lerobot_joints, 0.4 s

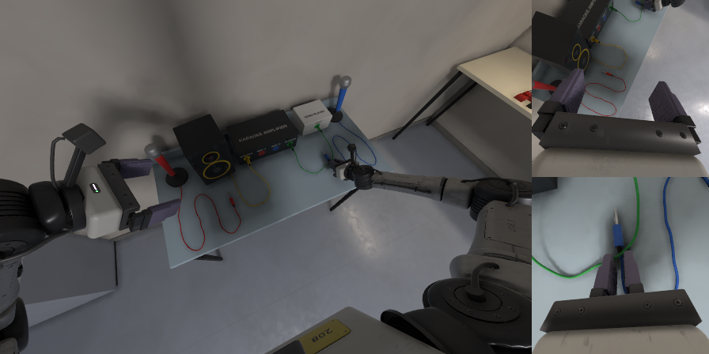R joints 27 72 -71 96 -15 -23 -82, 478 -484 28, 78 0 -63, 0 -100 0, 14. L joints 59 42 -34 133 -94 82 6, 413 111 442, 27 -69 -67, -95 -31 -6, 94. Torso joints 396. Camera 217 -24 744, 41 -17 -90, -39 -92 0
{"right_j1.pos": 26.8, "right_j2.pos": 71.9, "right_j3.pos": -70.5, "right_j4.pos": 95.6, "right_j5.pos": -14.8, "right_j6.pos": -22.6, "right_j7.pos": -82.3, "right_grip.pos": 15, "left_j1.pos": 59.4, "left_j2.pos": 42.4, "left_j3.pos": -34.4, "left_j4.pos": 133.4, "left_j5.pos": -94.0, "left_j6.pos": 82.2, "left_j7.pos": 5.8, "left_grip.pos": 100, "t1.pos": 395.6}

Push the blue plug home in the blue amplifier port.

{"right_j1.pos": 25.8, "right_j2.pos": 71.1, "right_j3.pos": -70.0, "right_j4.pos": 94.7, "right_j5.pos": -16.3, "right_j6.pos": -22.4, "right_j7.pos": -81.4, "right_grip.pos": 0, "left_j1.pos": 59.4, "left_j2.pos": 42.4, "left_j3.pos": -34.3, "left_j4.pos": 133.4, "left_j5.pos": -93.9, "left_j6.pos": 82.2, "left_j7.pos": 5.7, "left_grip.pos": 100, "t1.pos": 395.5}
